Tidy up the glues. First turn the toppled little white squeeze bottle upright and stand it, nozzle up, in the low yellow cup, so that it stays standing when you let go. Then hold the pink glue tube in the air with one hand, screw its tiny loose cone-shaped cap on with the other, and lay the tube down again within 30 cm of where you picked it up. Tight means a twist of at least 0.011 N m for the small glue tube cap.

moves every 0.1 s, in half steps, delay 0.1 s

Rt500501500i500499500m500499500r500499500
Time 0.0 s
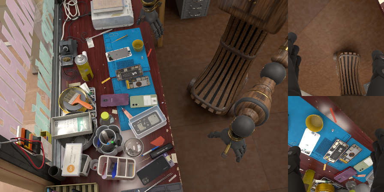C562 R506768492500600500580500440126t500425645i523574647m500574647r477574647e512692576 L587769330500600500420500560126t500576645i523426647m500426647r477426647e637732396

R479506499497514501500t500509500i500491500m500491500r500491500
R447518493493534502500t500512500i500488500m500488500r500488500
R427528489489546500500t500511500i500489500m500489500r500489500
R424530492489550502500t500509499i500490499m500490499r500490499 L499498502
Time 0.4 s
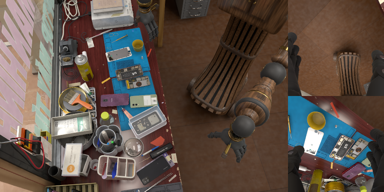C562 R499770491499600497569498428112t500434646i523564647m500564647r477564647e513696577 L588769330500600500420500560126t500576645i523426647m500426647r477426647e637731396

R423528494489550502500t500507499i500489499m500489499r500489499
R424528492489550502500t500506500i500489500m500489500r500489500
R426528491490550503500t500506500i500488500m500488500r500488500
R426526493490550505500t500507500i500487500m500487500r500487500
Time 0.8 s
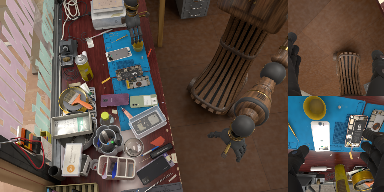C562 R481777490496599489536491407093t500441645i523552647m500552647r477552647e517711575 L587768330500600500420500560126t500576645i523426647m500426647r477426647e637732396

R424526492488550504500t500508500i500488500m500488500r500488500
R424528492489550502500t500509500i500488500m500488500r500488500
R426528493489550502500t500510499i500489500m500489500r500489500
R426526493488550504500t500510500i500495500m500495500r500495500
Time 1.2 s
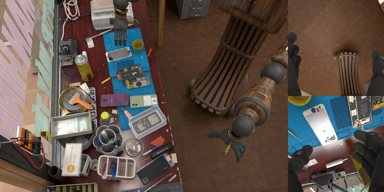C562 R464783488490598484499483401071t500449645i523538647m500538647r477538647e520724569 L587768330500600500420500560126t500576645i523426647m500426647r477426647e637732396

R426526493488550504500t500511500i500495500m500495500r500495500
R425526495488550504500t500510500
R431522495490546503500t500511500i500498500m500498500r500498500
R440518494492540503500t500506499i500495499m500495499r500495499
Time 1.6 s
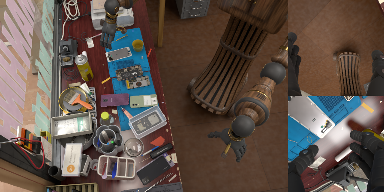C562 R448789487482596481463475411054t500460645i523532647m500532647r477532647e521732559 L587768330500600500420500560126t500576645i523426647m500426647r477426647e637732396

R455514496492532503500t500503500i500499500m500499500r500499500
R470508499495522502500t500506499i500497500m500497500r500497500
R483504500497512501500t500502500i500502500m500502500r500502500
R494500500499504502500t500502500
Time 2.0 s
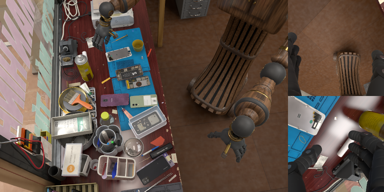C562 R439792486477595481445471422046t500466645i523530646m500530646r477530646e520736551 L587769330500600500420500560126t500576645i523426647m500426647r477426647e637732396

Ri500502500m500502500r500502500
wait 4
R499498502
hold
hold
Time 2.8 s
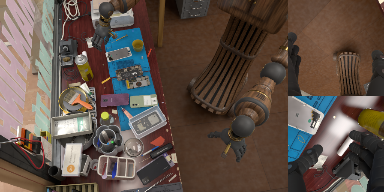C562 R438792486476595481444470422047t500467645i523531646m500531646r477531646e520736550 L587768330500600500420500560126t500576645i523426647m500426647r477426647e637732396

hold
L500500500
R500498500 L500504500
Re499504504 L500508500e500508500
R502498501e498508506 L502510501e500514500
Re495510507 L502514501e500518500
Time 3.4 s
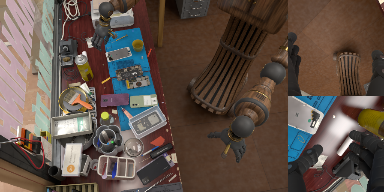C562 R438792486476595481444470422047t500467645i523531646m500531646r477531646e520736551 L587770330500600500420500560126t500576645i523426647m500426647r477426647e637732396

Re495510507 L500516500e500520500
R500498500e493512506 L500522500e500522500
Re493514506 L500524500e500526500
Re493516508 L500528500e500530500
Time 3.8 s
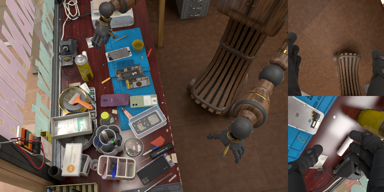C562 R438792486476595481444470422047t500467645i523531646m500531646r477531646e519739552 L587774330500600500420500560126t500576645i523426647m500426647r477426647e637737396

Re493516508 L502530501e500532500
Re491518507 L502532501e500534500
Re491520507 L500534500e500536500
Re491520507 L500536500e500538500
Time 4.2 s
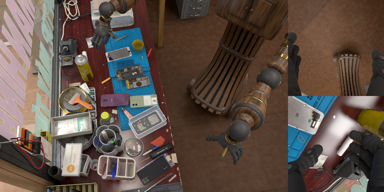C562 R438792486476595481444470422047t500467645i523531646m500531646r477531646e517743554 L587780330500600500420500560126t500576645i523426647m500426647r477426647e637744396

Re491520507 L499538502e500540500
Re489520507 L499542502e500542500
Re490522505 L500542500e500542500
Re490522505 L500542500e500542500
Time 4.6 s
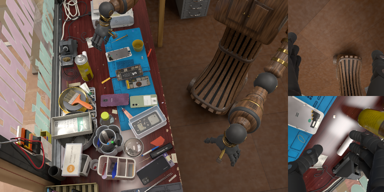C562 R438792486476595481444470422047t500467645i523531646m500531646r477531646e515747555 L587790330500600500420500560126t500576645i523426647m500426647r477426647e637752397

Re490522505 L502542501e502542501
Re490522503 L502544501e502542501
Re490522503 L500544500e500540500
Re491524501 L500544500e500540500
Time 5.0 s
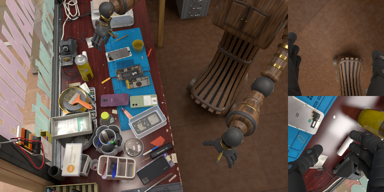C562 R438792486476595481444470422047t500467645i523531646m500531646r477531646e513752556 L587800330500600500420500560126t500576645i523426647m500426647r477426647e637762397

Re491524501 L500540500e500540500
Re492524499 L502538501e500540500
Re492524499 L502536501e500540500
Re493526497 L500536500e500540500
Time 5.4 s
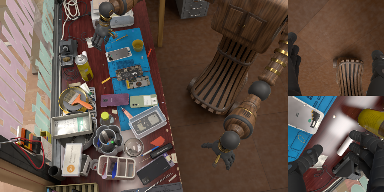C562 R438792486476595481445470422047t500467645i523531646m500531646r477531646e511758557 L587809330500600500420500560126t500576645i523426647m500426647r477426647e637771397

Re493526497 L500536500e500540500
Re493526495 L500534500e500538500
Re493528495 L500532500e498538499
Re494528493 L500528500e498536499
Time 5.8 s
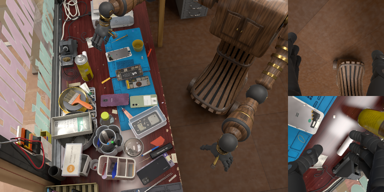C562 R438792486476595481445470422047t500467645i523531646m500531646r477531646e509763556 L587817330500600500420500560126t500576645i523426647m500426647r477426647e637779397

R500500500e494524493 L500526500e500530500
Re496518494 L500522500e500524500
Re498516495 L502520501e500520500
Re497512497 L502516501e500518500
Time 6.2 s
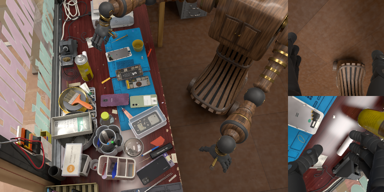C562 R438792486476595481445470422047t500467645i523531646m500531646r477531646e508769555 L587823330500600500420500560126t500576645i523426647m500426647r477426647e637786396

L500512500e500512500
L499508502e500510500
L499506502
hold
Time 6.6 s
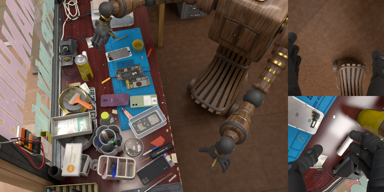C562 R438792486476595481445470422047t500467645i523531646m500531646r477531646e507771554 L587826330500600500420500560126t500576645i523426647m500426647r477426647e637789396

hold
R467516502499510497500t500497500i500503500m500503500r500503500
R431532502496520494500t500494500i500507500m500507500r500507500
R420538495496524494500t500494500
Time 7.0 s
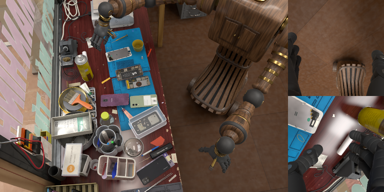C562 R435793487476595481442470424047t500467645i523532646m500532646r477532646e507772551 L588826330500600500420500560126t500576645i523426647m500426647r477426647e637789396

R424538492498524495500
R434532492497522497500
R446524490499520497500
R461518490500514500500 L502498501
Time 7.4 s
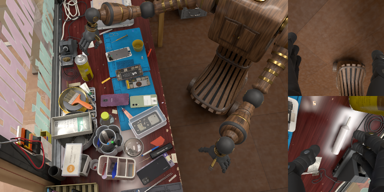C562 R419802485478596482428472436059t500461645i523538646m500538646r477538646e504774533 L587827330500600500420500560126t500576645i523426647m500426647r477426647e637789397

R476512491500510500500
R487506495
hold
hold
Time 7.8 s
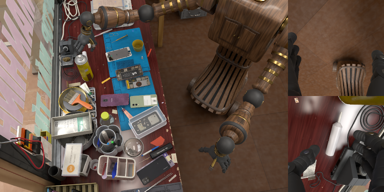C562 R413805483478596484423473442059t500461645i523538646m500538646r477538646e503771524 L587826330500600500420500560126t500576645i523426647m500426647r477426647e637789397

hold
R491520495500496500500
R482540491500494500500
R483542489500494500500
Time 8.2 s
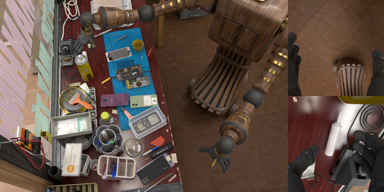C562 R412806483478596483424473442059t500461645i523538646m500538646r477538646e503771523 L588826330500600500420500560126t500576645i523426647m500426647r477426647e637789396

R488534493499496502500
R495528496499498502500
R498526499
R497524501
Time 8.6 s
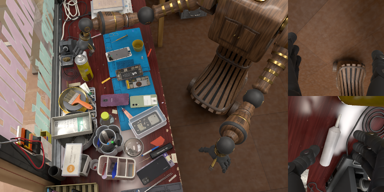C562 R409814481478596482426472439059t500461645i523538646m500538646r477538646e503770519 L587826330500600500420500560126t500576645i523426647m500426647r477426647e637789396

R498522499
R500516500
R500510500
R500504500
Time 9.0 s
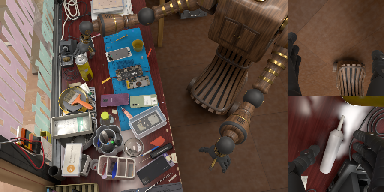C562 R409820481478596482426472439059t500461645i523538646m500538646r477538646e503771518 L587826330500600500420500560126t500576645i523426647m500426647r477426647e637789396

hold
hold
R506502500505502493500
R510506502509502486500
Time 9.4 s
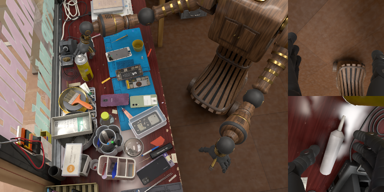C562 R409820481479596483425473439059t500461645i523538646m500538646r477538646e503771518 L587826330500600500420500560126t500576645i523426647m500426647r477426647e637789396

R514506503512502485500
R516504504511502487500t500504500i500496500m500496500r500496500
R516504502511500489500t500512500i500488500m500488500r500488500
R515504501508500490500
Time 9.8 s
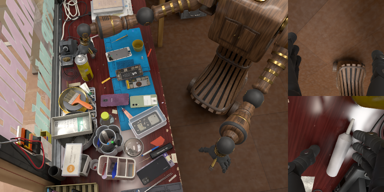C562 R412822482489599491422486439057t500462645i523537646m500537646r477537646e501763511 L587826330500600500420500560126t500576645i523426647m500426647r477426647e637789396

R515502501505500493500t500512500i500488500m500488500r500488500
R515502501503500497500t500502500i500499500m500499500r500499500
R512502502503500497500t500505499i500498500m500497500r500498500
R510500502t500501500m500499500
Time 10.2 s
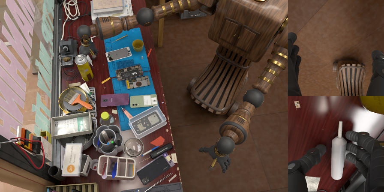C562 R415823482493600495422492438036t500473645i523526646m500526646r477526646e502762509 L587826330500600500420500560126t500576645i523426647m500426647r477426647e637789396

R511500500t500504500i500497500m500497500r500497500
R508500501t500506498i500496499m500497499r500496499
R506500502t500500501i500500501m500499500r500500501
R504500501t500503500i500498500m500498500r500498500
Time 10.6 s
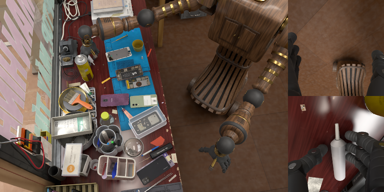C562 R417823482494600496422493438031t500476644i523524646m500524646r477524646e502766511 L587826330500600500420500560126t500576645i523426647m500426647r477426647e637789396

R503500499t500500501
R503500499t500502500m500499500
R503500499t500505498i500497499m500497499r500497499
R501500498t500508498i500495499m500496499r500495499
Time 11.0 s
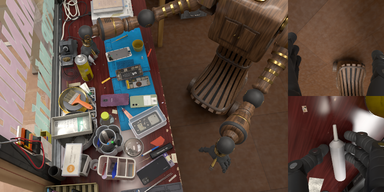C562 R418823482494600496422493438027t500478645i523523646m500523646r477523646e503767511 L587826330500600500420500560126t500576645i523426647m500426647r477426647e637789396

hold
Rm500497500
Rt500505499i500497500m500496500r500496500
Rm500495499r500496499
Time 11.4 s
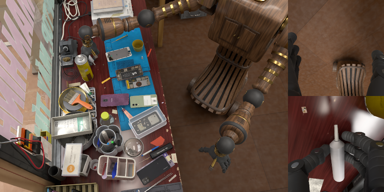C562 R418823482494600495422493438022t500482644i523518646m500521646r477521646e503767511 L587826330500600500420500560126t500576645i523426647m500426647r477426647e637789396

R500496500r500495499
R500494500t500506499i500498500m500494499
R500492500
R502490501t500506498r500495499
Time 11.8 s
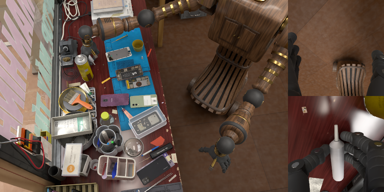C562 R418822482494600495422493438021t500482644i523516646m500521646r477520646e503767511 L587826330500600500420500560126t500576645i523426647m500426647r477426647e637789396

R502486501t500507498i500499500
R499482502
R499474502
R502468501i500499500m500493498r500494499
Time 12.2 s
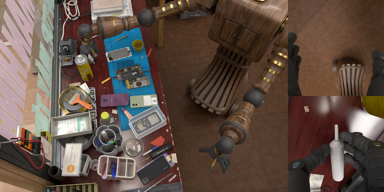C562 R418820482494600495422493438021t500482644i523515646m500521647r477520647e503767511 L587826330500600500420500560126t500576645i523426647m500426647r477426647e637789396

R502464501
R502464501
R502478501
R500492500
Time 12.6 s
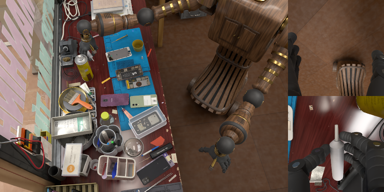C562 R418812482494600495422492438021t500482644i523514646m500520647r477519647e502766512 L587826330500600500420500560126t500576645i523426647m500426647r477426647e637789396

hold
hold
R502490505499512508500
R505480510495524518500
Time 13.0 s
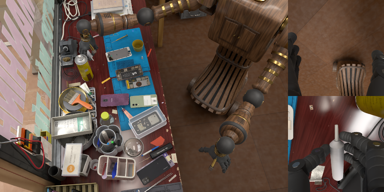C562 R418811482493600495421492439021t500482644i523514646m500520647r477519647e502765512 L587826330500600500420500560126t500576645i523426647m500426647r477426647e637789396

R512478513494530521500
R522476510493532523500
R532478501491534524500 L500498500
R542478490491534524500 L501500498
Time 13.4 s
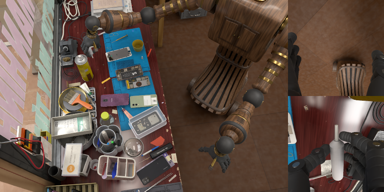C562 R421807485475597495412475460021t500482644i523514646m500520647r477519647e505777526 L587826330500600500420500560126t500576645i523426647m500426647r477426647e637790396

R549480484488536525500 L503500499
R551484483484536524500
R551486485483536523500
R545488487483536523500
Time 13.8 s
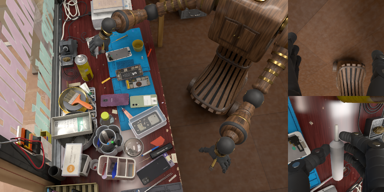C562 R431803481455589496411455487020t500482644i523514646m500520647r477519647e510784540 L588826330500600500420500560126t500576645i523426647m500426647r477426647e637790396

R540490490482534525500 L497500501
R535488492479534526500
R532486495477532526500 L500498500
R531486497479530526500
